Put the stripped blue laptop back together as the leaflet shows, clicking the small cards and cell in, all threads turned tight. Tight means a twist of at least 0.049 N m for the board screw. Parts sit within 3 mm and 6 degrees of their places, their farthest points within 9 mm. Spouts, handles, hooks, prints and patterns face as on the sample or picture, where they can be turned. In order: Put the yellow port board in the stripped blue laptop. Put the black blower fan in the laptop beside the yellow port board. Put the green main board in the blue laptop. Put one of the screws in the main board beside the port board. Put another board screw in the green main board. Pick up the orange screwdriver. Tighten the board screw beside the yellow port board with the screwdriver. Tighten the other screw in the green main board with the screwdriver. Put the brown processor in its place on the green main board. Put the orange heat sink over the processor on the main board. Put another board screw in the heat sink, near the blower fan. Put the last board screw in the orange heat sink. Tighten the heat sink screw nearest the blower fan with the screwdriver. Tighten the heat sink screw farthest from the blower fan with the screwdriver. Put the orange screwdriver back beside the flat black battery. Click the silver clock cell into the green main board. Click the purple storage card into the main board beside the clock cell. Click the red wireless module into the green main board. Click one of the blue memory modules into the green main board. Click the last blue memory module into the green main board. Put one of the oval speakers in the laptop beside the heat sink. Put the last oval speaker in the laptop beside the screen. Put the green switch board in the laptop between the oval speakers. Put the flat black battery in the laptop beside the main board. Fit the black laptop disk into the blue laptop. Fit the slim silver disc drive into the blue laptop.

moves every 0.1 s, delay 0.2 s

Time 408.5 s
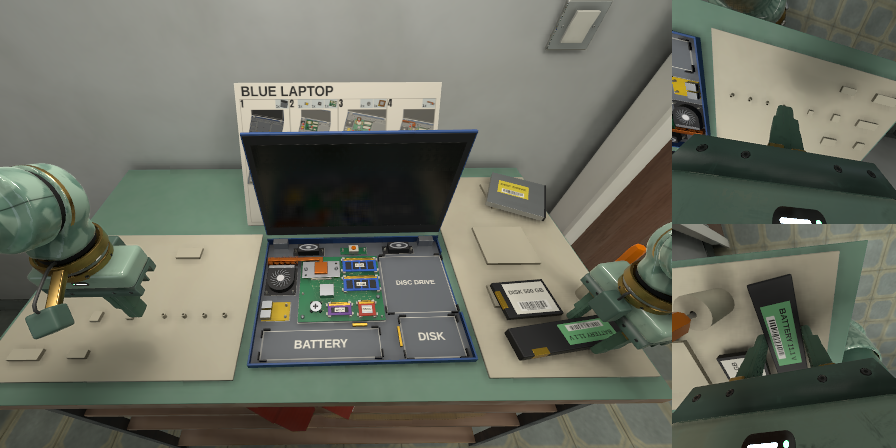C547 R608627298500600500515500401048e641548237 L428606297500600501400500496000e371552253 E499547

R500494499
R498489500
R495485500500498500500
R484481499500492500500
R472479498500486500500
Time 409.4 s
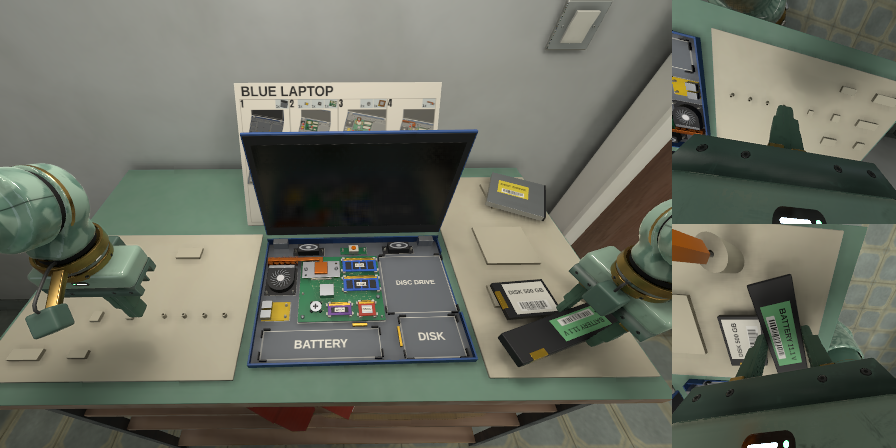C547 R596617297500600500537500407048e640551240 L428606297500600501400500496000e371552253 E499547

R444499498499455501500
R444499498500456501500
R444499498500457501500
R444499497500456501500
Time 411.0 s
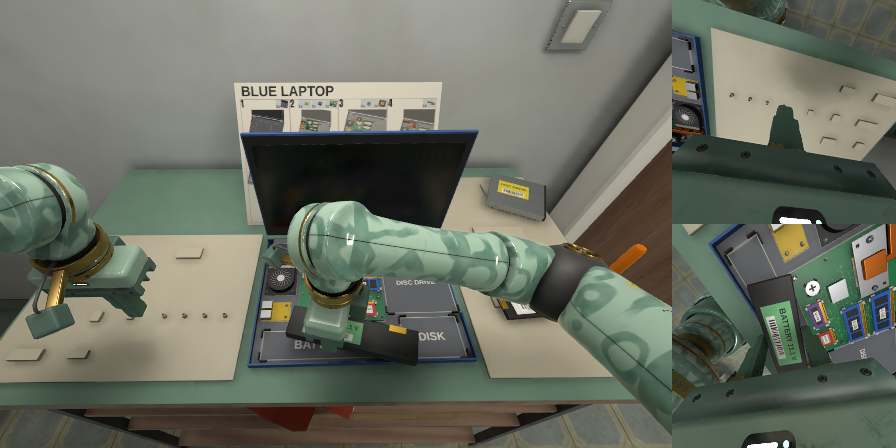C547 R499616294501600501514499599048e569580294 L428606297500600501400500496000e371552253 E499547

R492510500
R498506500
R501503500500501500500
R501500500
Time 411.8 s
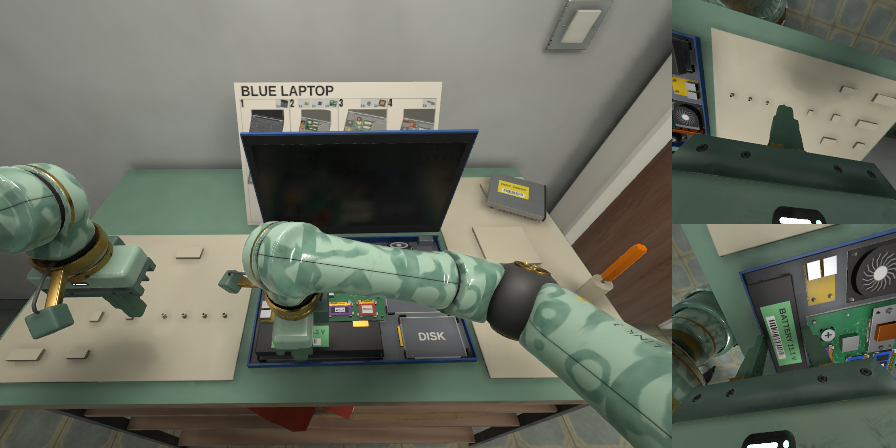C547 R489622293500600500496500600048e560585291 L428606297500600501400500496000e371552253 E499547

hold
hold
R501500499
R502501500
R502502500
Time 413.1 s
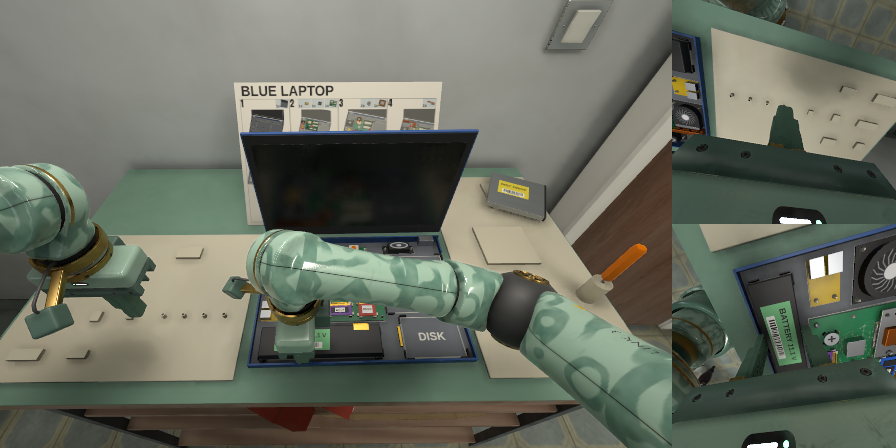C547 R489626293501600500496500600048e560588289 L428606297500600501400500496000e371552253 E499547

hold
hold
hold
R501500499
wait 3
R500499500
R500499500500500500510
R500499500500500500507
hold
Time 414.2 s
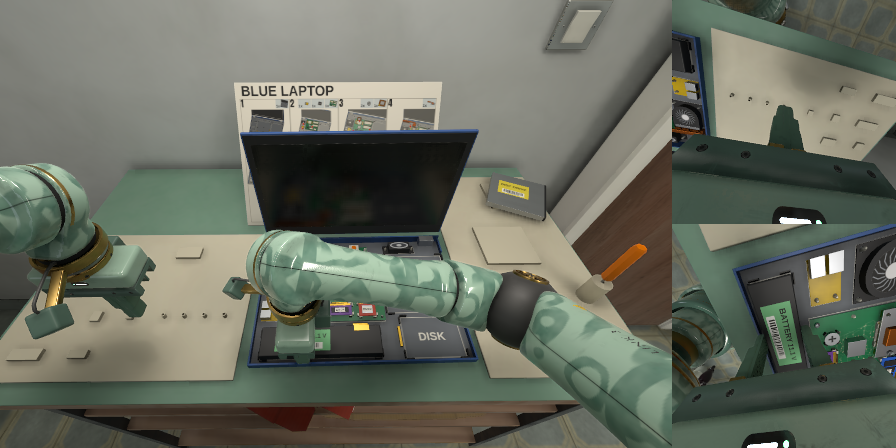C547 R489626293501600500496500600048e560588289 L428606297500600501400500496000e371552253 E499547

hold
hold
R500500499
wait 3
R500497500
R500494500
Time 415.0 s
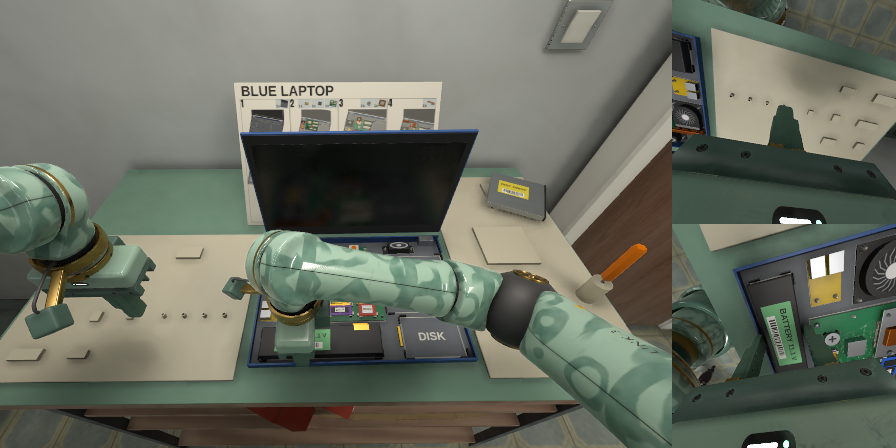C547 R489626293501600500496500600055e560588289 L428606297500600501400500496000e371552253 E499547

R502490500
R505486501
R516482503e515488508
R529480505e527487508
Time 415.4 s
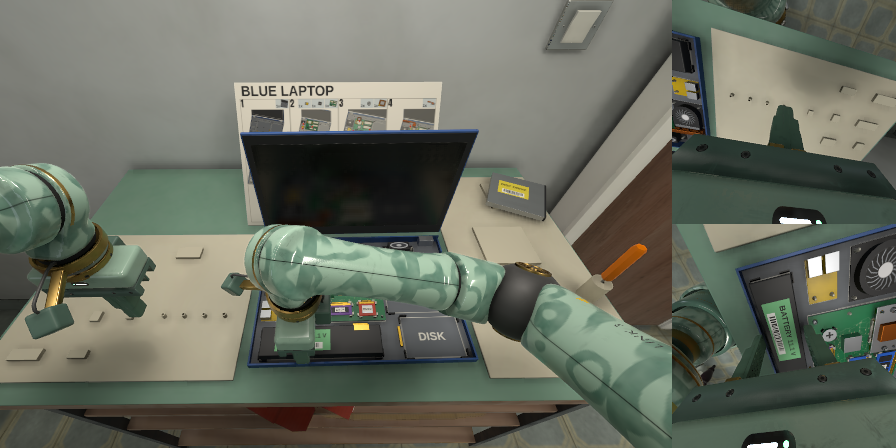C547 R490623293501600500496500600055e560586291 L428606297500600501400500496000e371552253 E499547

R543483508500499500500e541488504
R553488510500499500527e551491498
R559494511500499500500e556495490
R561498511500499499500e556499483
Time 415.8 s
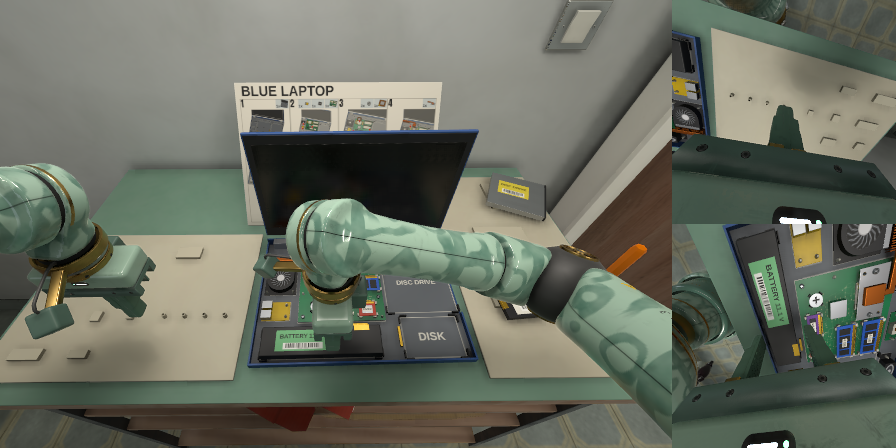C547 R504616296500600501495500600055e572580294 L428606297500600501400500496000e371552253 E499547

R561500511500499499500e554500477
R561501511e551499472
R561501511500498499500e548498469
R561500511e543498467
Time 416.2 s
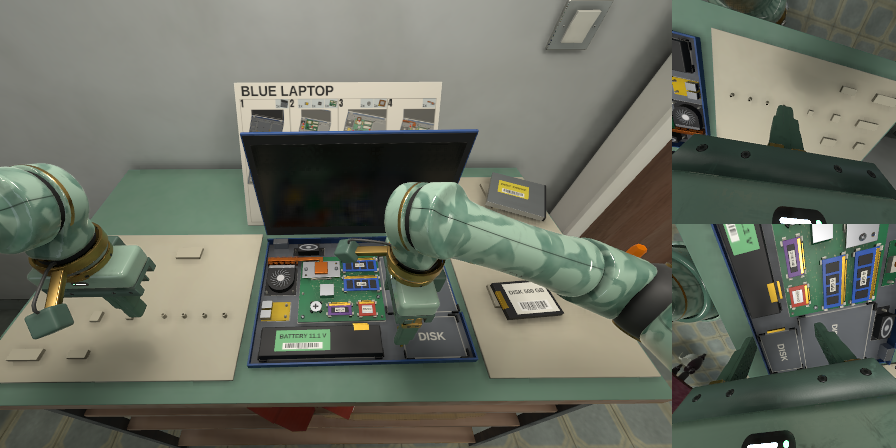C547 R529615301500600500494500600082e596580287 L428606297500600501400500496000e371552253 E499547

R561500512e539497465
R561500512500499499500e535495465
R562501511e531493465
R560502511500499500500e526493467
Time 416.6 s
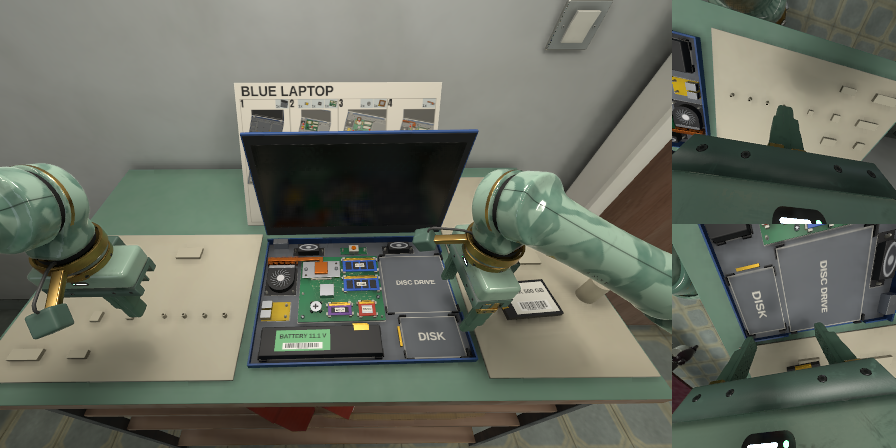C547 R552615306500600500492500600082e615579273 L428606297500600501400500496000e371552253 E499547

R556505511e520495471
R551508509500499499500e514497475
R536510506
R522511504
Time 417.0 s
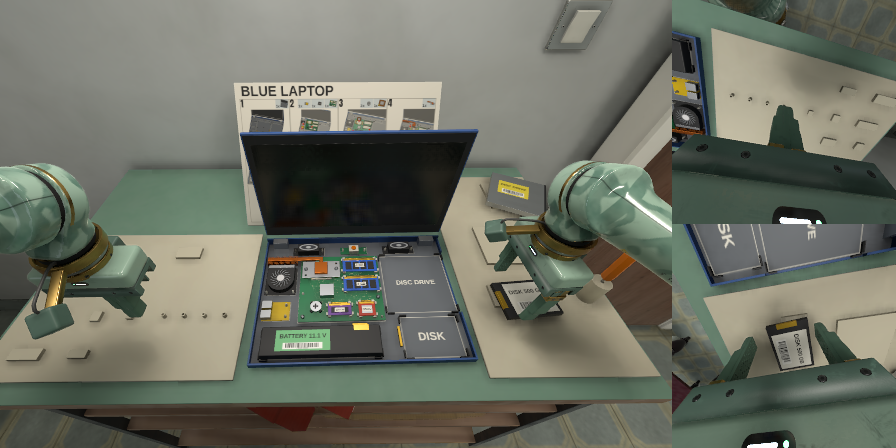C547 R580617312499600499491501600082e626576258 L428606297500600501400500496000e371552253 E499547

R510510502
R503506501
hold
hold
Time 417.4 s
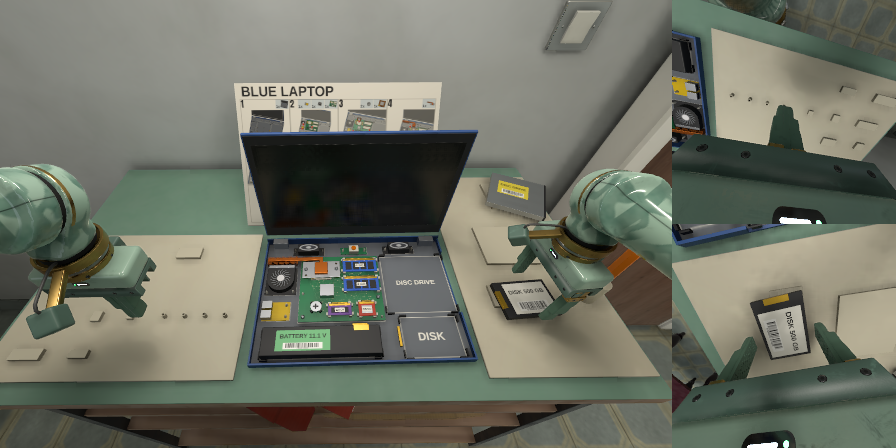C547 R589621313499600499490501600082e628577253 L428606297500600501400500496000e371552253 E499547

R499500499
hold
hold
hold
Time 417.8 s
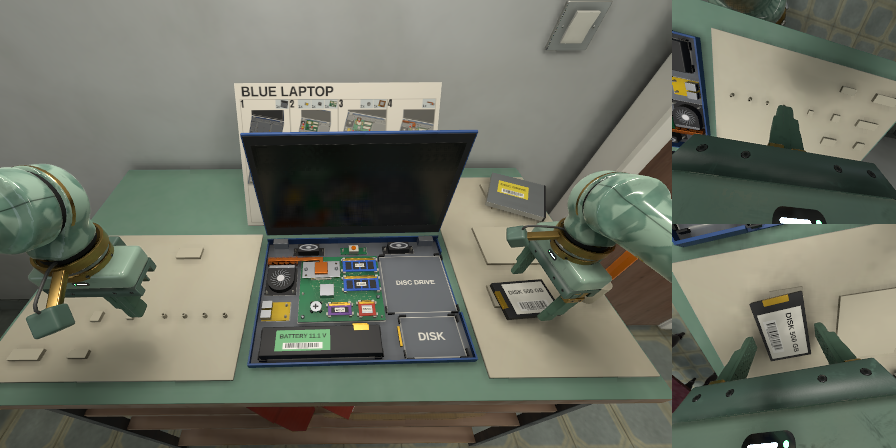C547 R589622313500600499490501600082e628578253 L428606297500600501400500496000e371552253 E499547

R501502500
R501505500
R501508500
R501509500
R500507499
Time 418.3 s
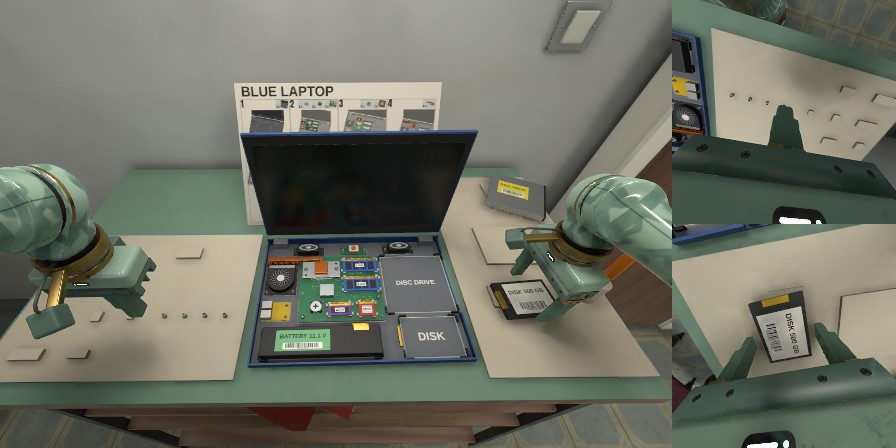C547 R589623313499600499490501600082e628578253 L428606297500600501400500496000e371552253 E499547

R499504499
R500502500
hold
hold
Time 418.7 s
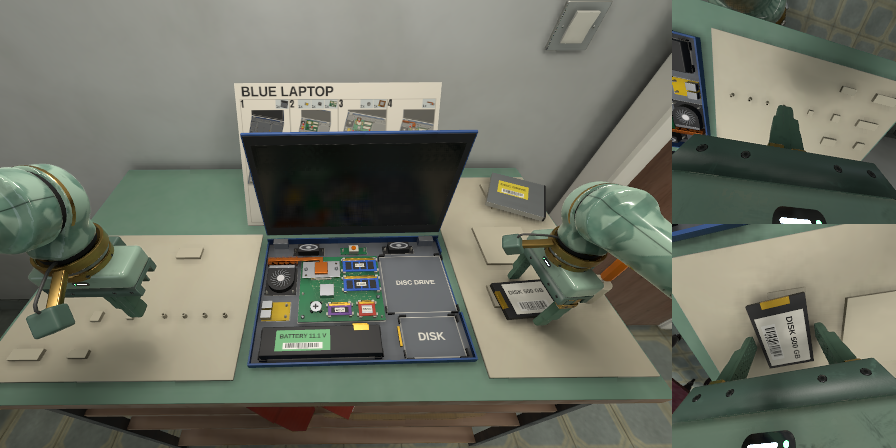C547 R589626313500600499490501600082e627580252 L428606297500600501400500496000e371552253 E499547

R500499500500500500460
R500499500500500500460
R500500499500500500460
R500500499500500500490
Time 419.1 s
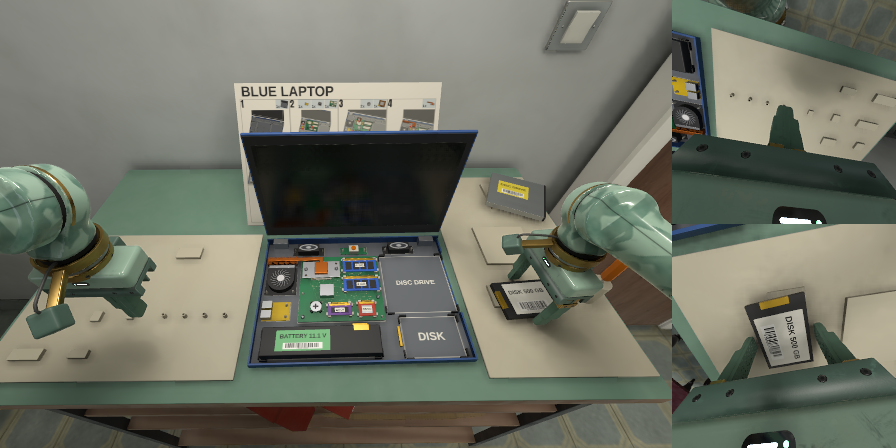C547 R589626313500600499490501600069e627580252 L428606297500600501400500496000e371552253 E499547

R500500499500500500490
R500500500500500500490
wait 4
R500497500
R500494499
R498490499
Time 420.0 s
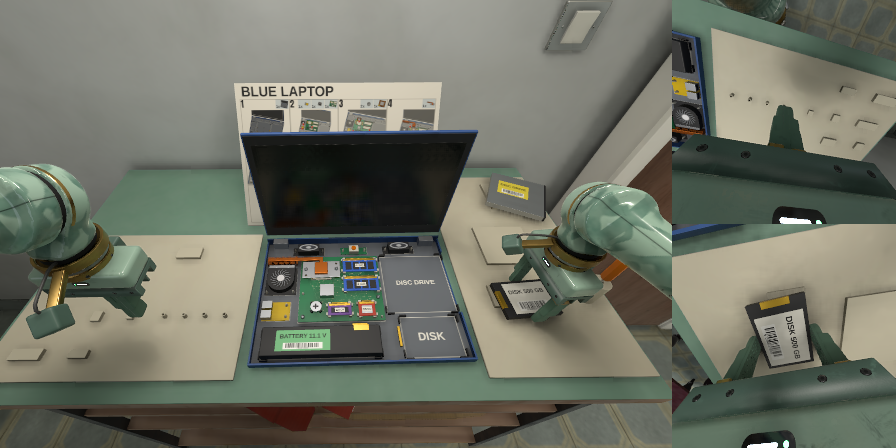C547 R589626313500600499490501600069e627580252 L428606297500600501400500496000e371552253 E499547

R495486498
R484483494
R472482490500501500500e498496512
R458486485500502500500e492500517
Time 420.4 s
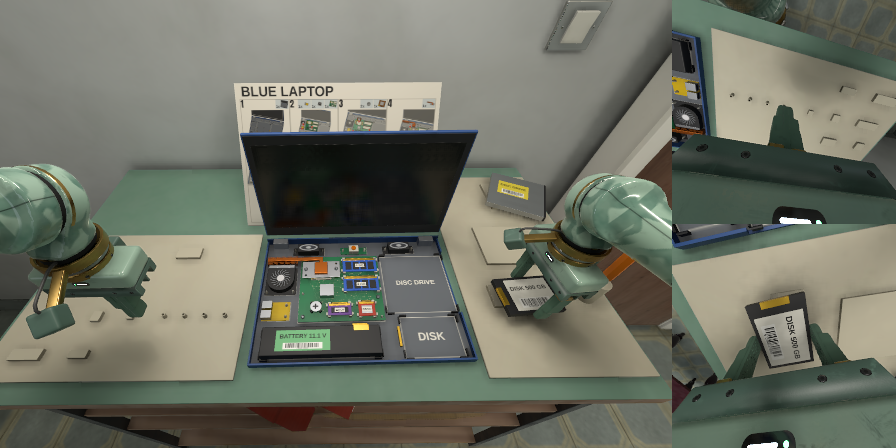C547 R587622313500600499490501600069e628578253 L428606297500600501400500496000e371552253 E499547

R448490481e487502523
R443496480500502501500e482505527
R443502480500503501500e477509528
R447507481499503501500e473513526
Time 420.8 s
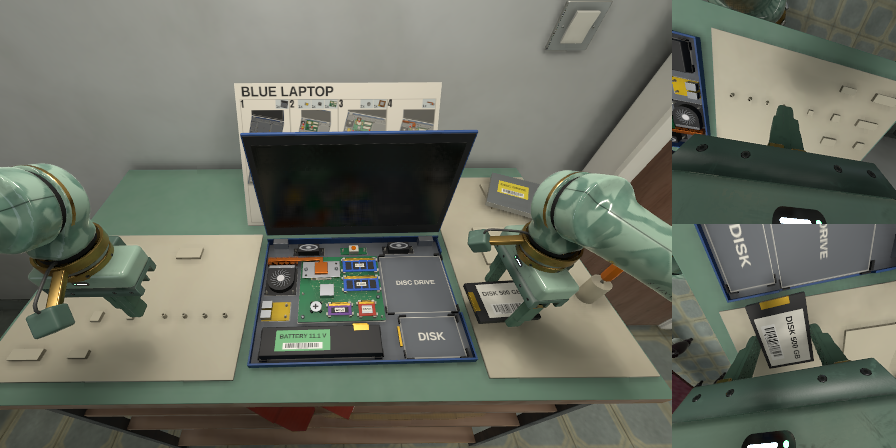C547 R568616306501600500492500600069e625577260 L428606297500600501400500496000e371552253 E499547

R453512483e471516521
R466515487
R480515492
R491511496
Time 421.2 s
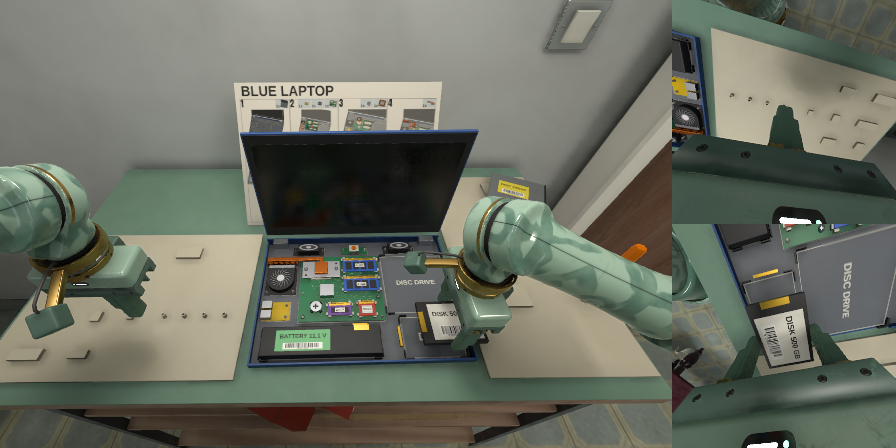C547 R547620298500600499496501600069e614582271 L428606297500600501400500496000e371552253 E499547

R498506499
hold
R500500500
hold
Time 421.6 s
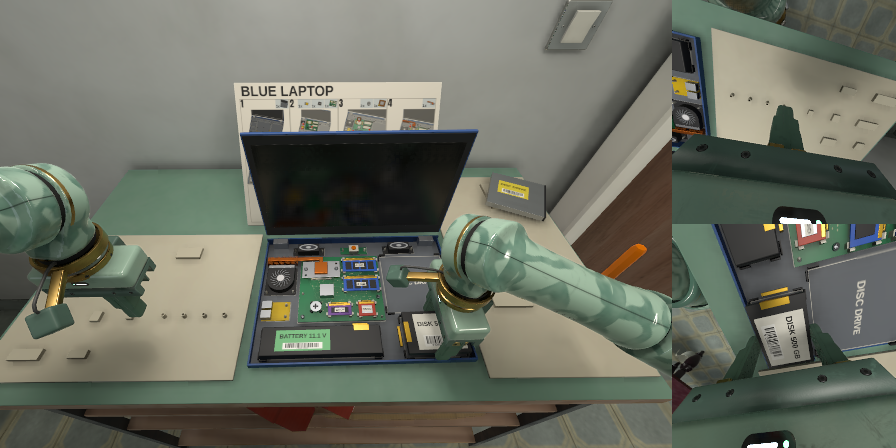C547 R544624297500600499495501600069e610586271 L428606297500600501400500496000e371552253 E499547

hold
R500500500
R500501500501501500500
R500502499
R500502499
R500503500
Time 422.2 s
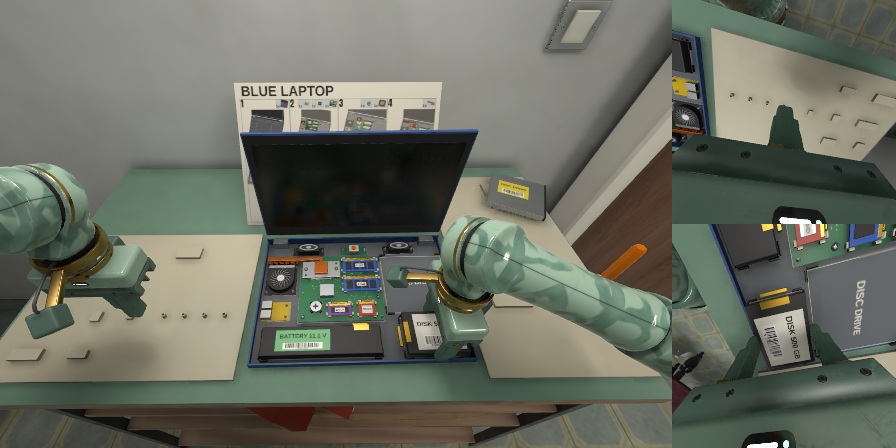C547 R543625297500600500496500600069e610587271 L428606297500600501400500496000e371552253 E499547

R500504500
R500503500
R500501500
hold
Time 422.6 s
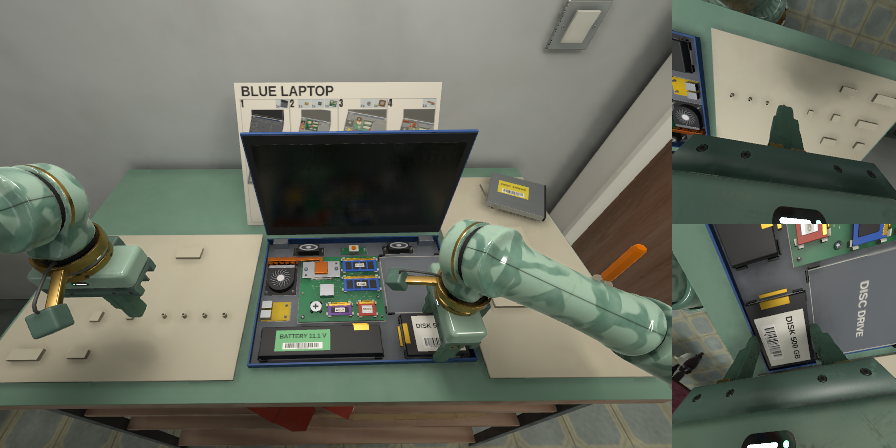C547 R543626297500600500496500600069e610588270 L428606297500600501400500496000e371552253 E499547

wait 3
R500500500500500500510
R500500500500500500507
hold
hold
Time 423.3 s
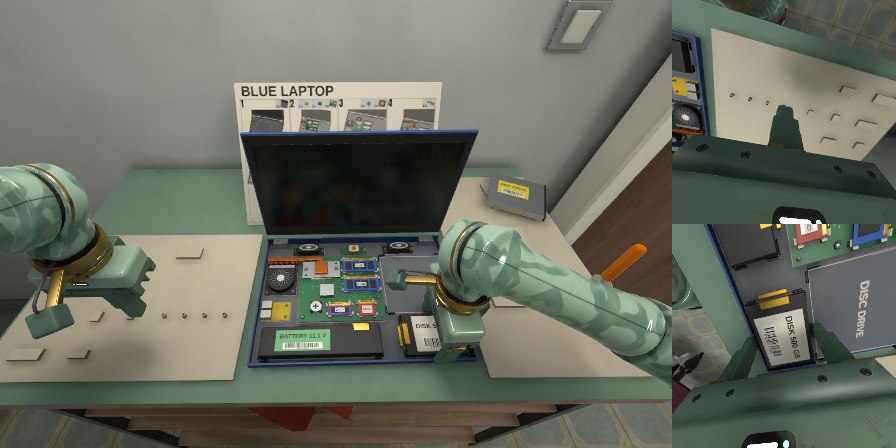C547 R543626297500600500496500600079e609588270 L428606297500600501400500496000e371552253 E499547

R500499499
R500497499
R500494500
R500493500
R500494499
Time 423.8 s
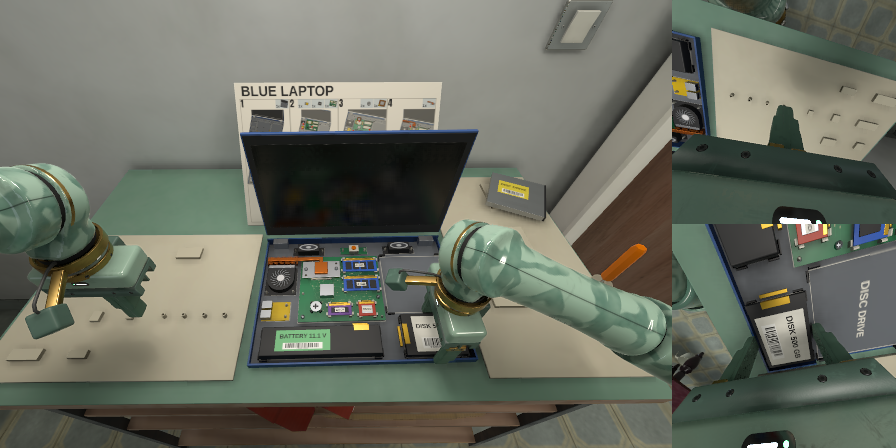C547 R543626297500600500496500600076e610588270 L428606297500600501400500496000e371552253 E499547

hold
hold
hold
R500499500500500500460
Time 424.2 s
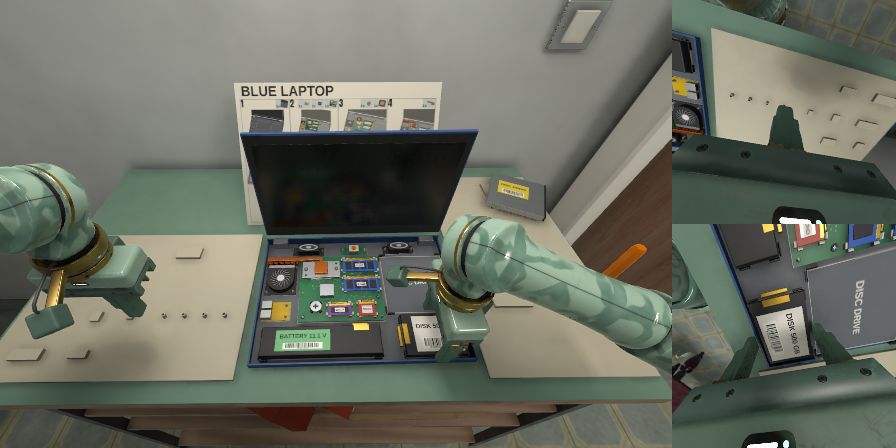C547 R543624297500600500496500600076e610586271 L428606297500600501400500496000e371552253 E499547

R500499500500500500460
R500500500500500500460
R500500499500500500464
hold
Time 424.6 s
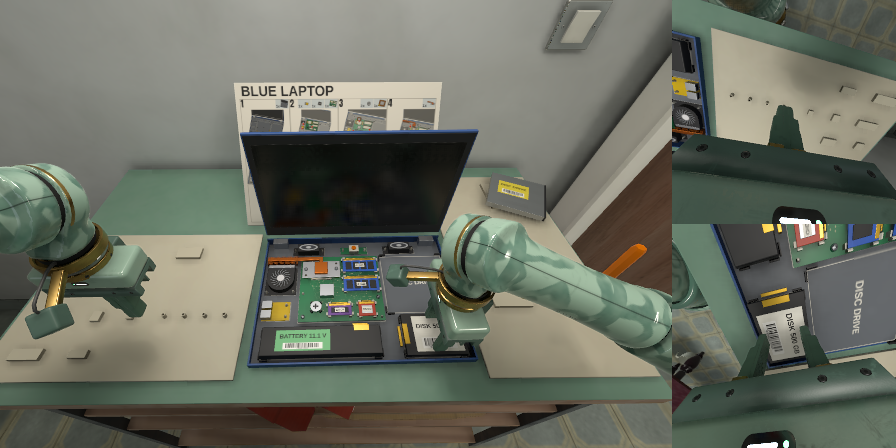C547 R543624297500600500496500600036e610586271 L428606297500600501400500496000e371552253 E499547

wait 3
R500500500
R500502500
R500504500
R500505500
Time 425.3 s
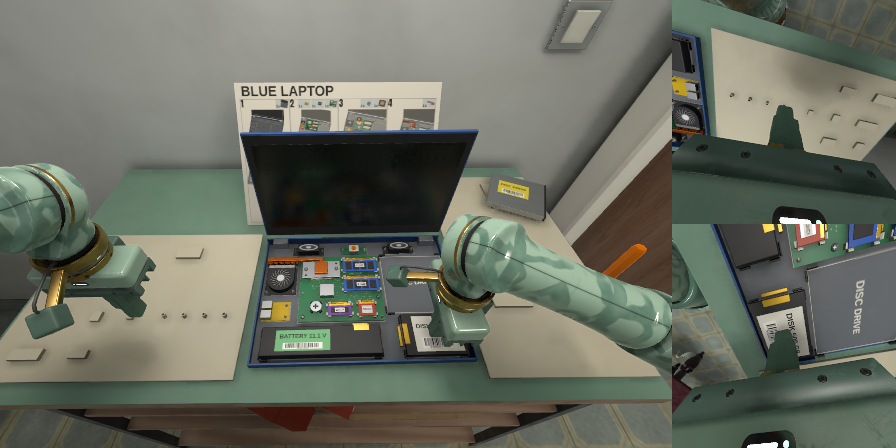C547 R543624297500600500496500600000e610586271 L428606297500600501400500496000e371552253 E499547

R500505499
R500504499
R500504500
hold
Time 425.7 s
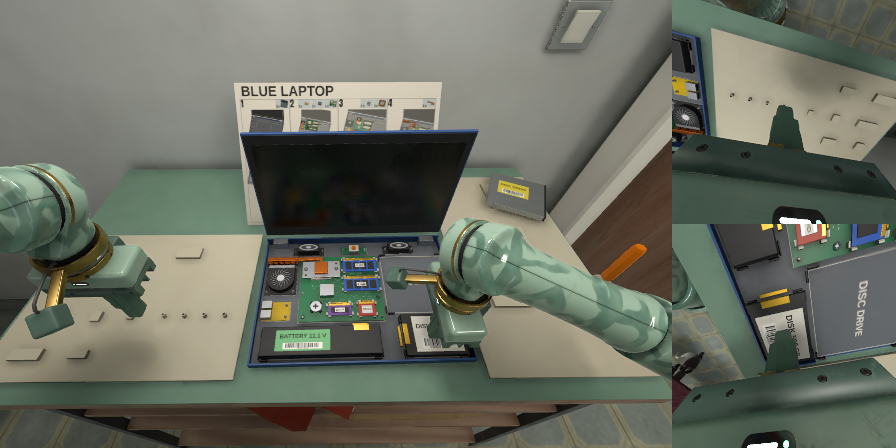C547 R543626297500600500496500600000e610587270 L428606297500600501400500496000e371552253 E499547

hold
hold
R500504500 L500500500
R500505500e497506496
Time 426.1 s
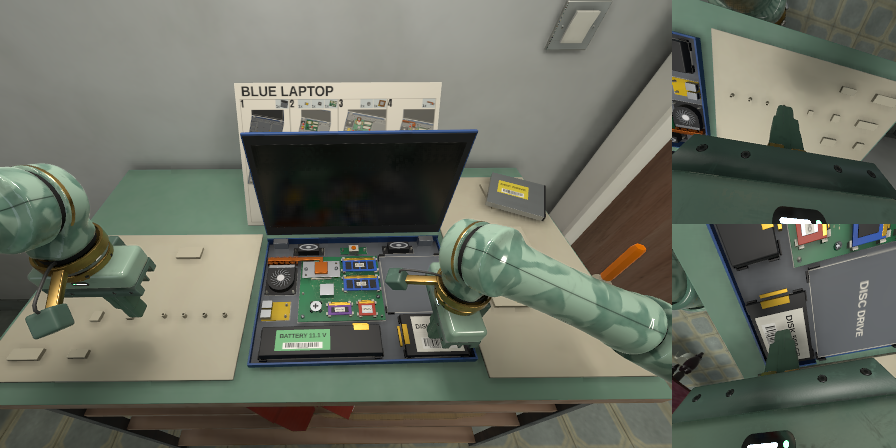C547 R543626297500600500496500600000e610587270 L428606297500600501400500496000e371552253 E499547

R500506500
R500508500
R500509500
R500511500
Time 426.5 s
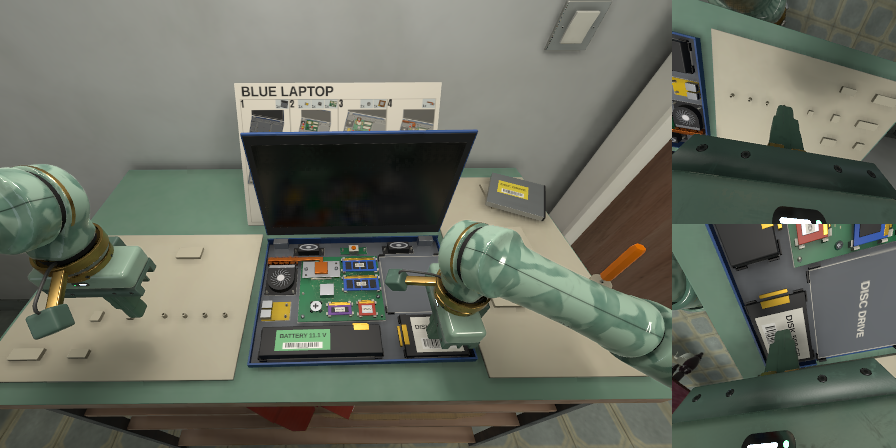C547 R543627297500600500496500600000e609589270 L428606297500600501400500496000e371552253 E499547

R500512500
R500513500
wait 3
R500505499
R500494499
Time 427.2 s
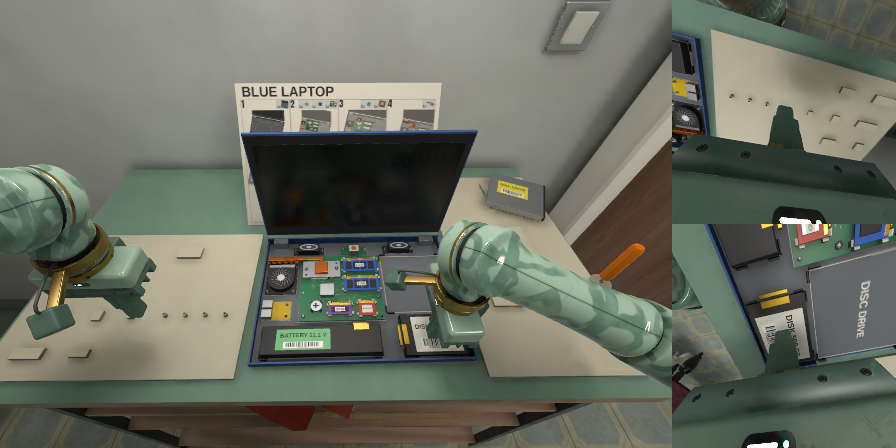C547 R543627298500600500496500600000e609589270 L428606298500600501400500496000e371552254 E499547

R500474499
R500453499
R500444499e505456528
R500442500e504452526
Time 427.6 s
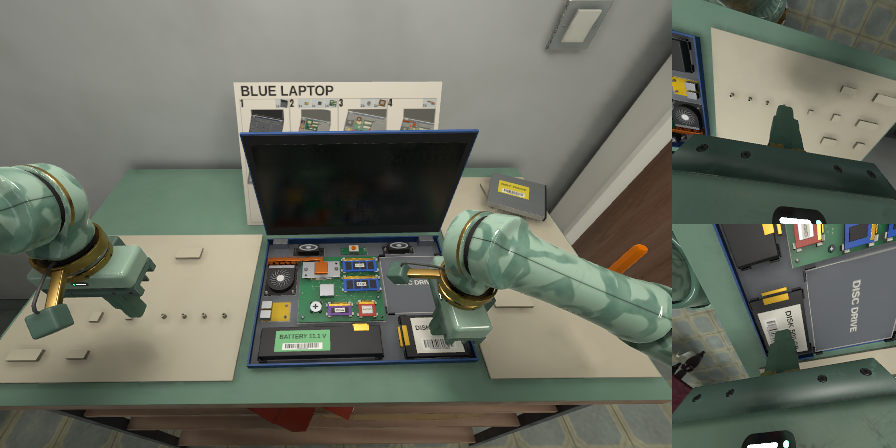C547 R543619297500600500496500600000e610584272 L428606297500600501400500496000e371552253 E499547

R500443500e504446523
R500447499e505445517
R500459498
R500473499
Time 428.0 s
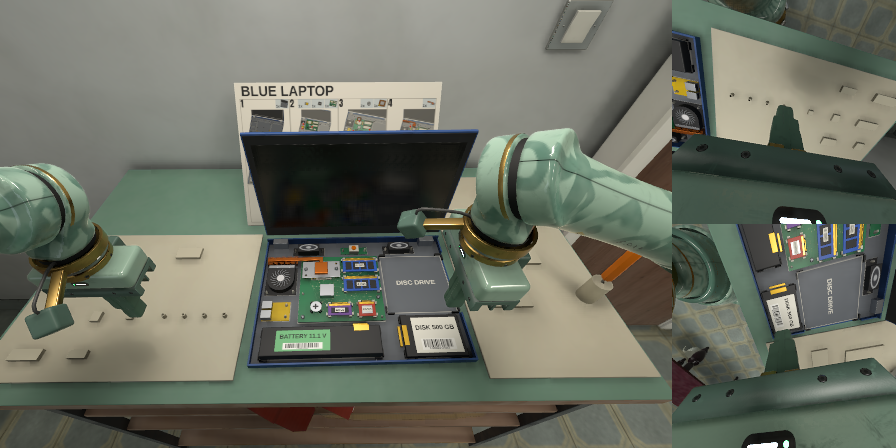C547 R543595297500600501496499600000e612564284 L428606297500600501400500496000e371552253 E499547

R500487500
hold
hold
hold
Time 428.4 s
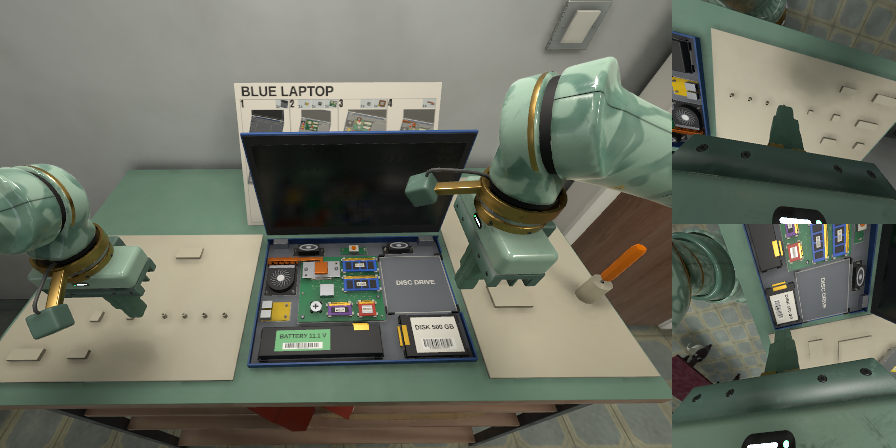C547 R543585297500600500497500600000e613551287 L428606297500600501400500496000e371552253 E499547

B500498500
B501491500
B502482501
B502472501
B503463501
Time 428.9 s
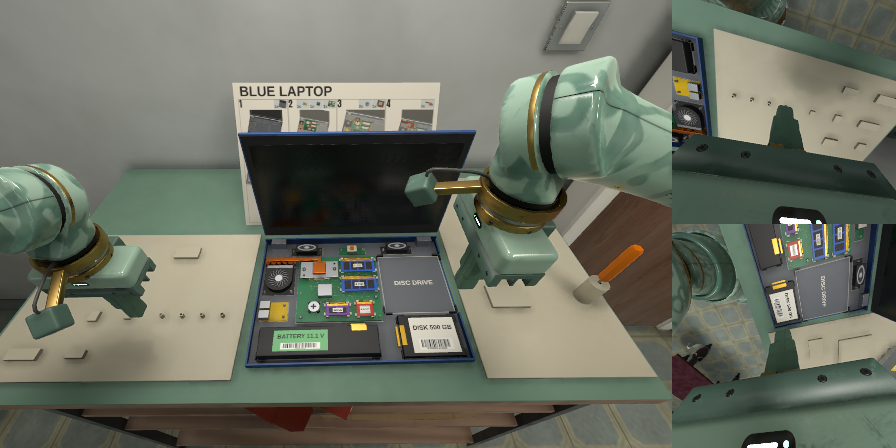C547 R544585297501600500497500600000e613551287 L429606297500600501400500496000e371552253 E499547

B504456501
B504450501
B505445501
B505440502
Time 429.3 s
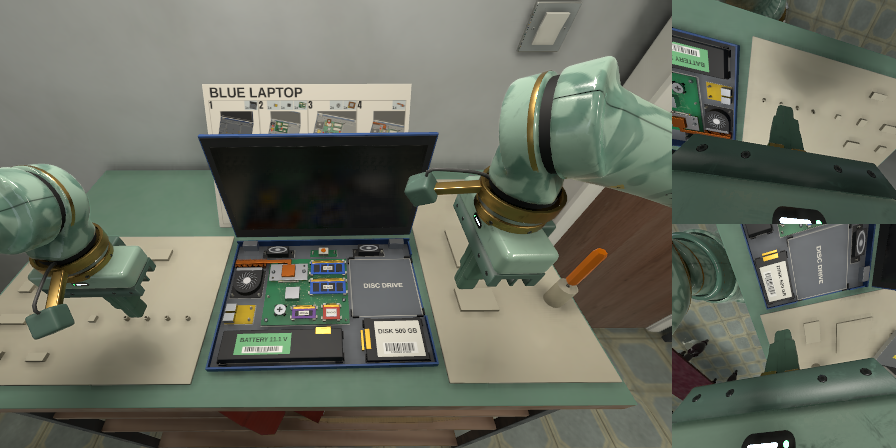C547 R543585297500600500497500600000e610551286 L428606297500600501400500496000e369552253 E499547

B505438502
B505438501
B506440501
B506442502
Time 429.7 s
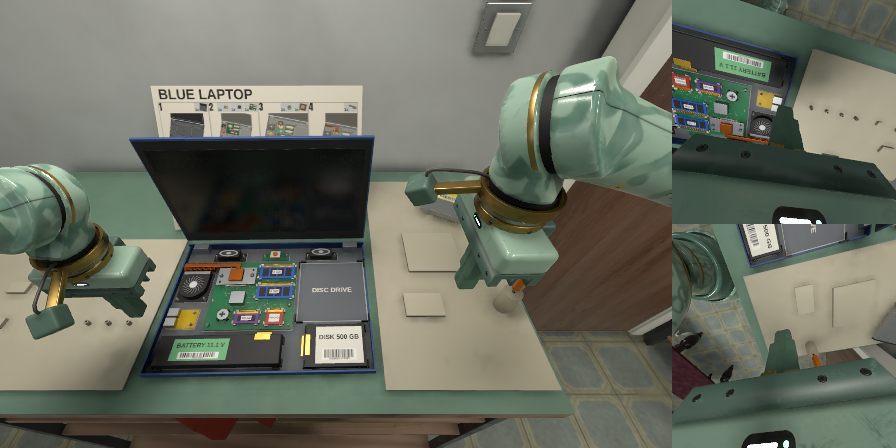C547 R543585297500600500497500600000e609551286 L428606297500600501400500496000e368552253 E499547

B505445502
B504451501
B503457500
B503465501
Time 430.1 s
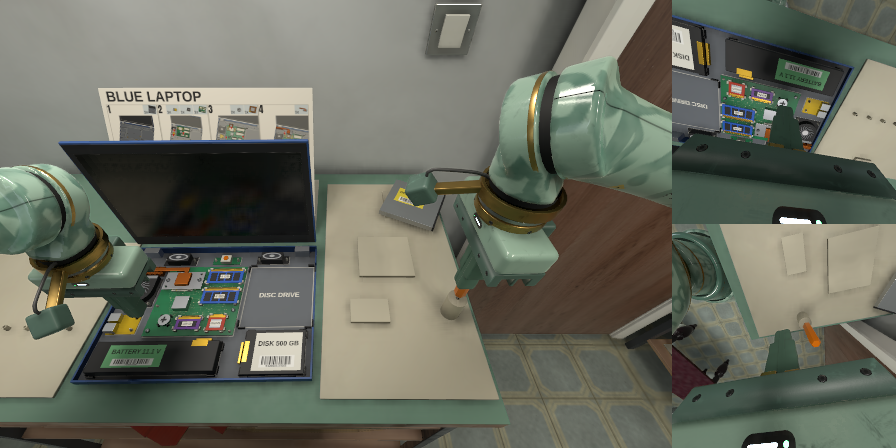C547 R543585297500600500497500600000e610551286 L428606297500600501400500496000e368552252 E499547

B502474501
B502483500
B501492500
hold
